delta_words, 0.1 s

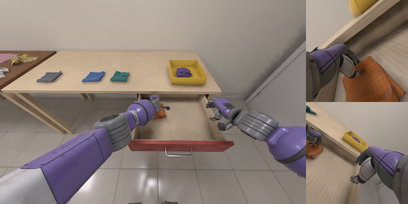R 295 425 312, 1 95 31, 1 -31 95, 49, tips 15 14 124, 21 79 125, 4 79 125, -13 80 122. L 22 600 510, 0 97 23, 0 23 -97, 22, tips 15 -28 125, 21 -65 126, 4 -65 125, -13 -66 121. Base. Head 0 48. Camera 1291, 0 74 67, 100 0 0

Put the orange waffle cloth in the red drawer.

R right 0 open 1t500500500i500499500m500499500r500500500 L left 1 up 4 away 5 tipaway 2 open 7t500505500i500496500m500495500r500496500 B500500500
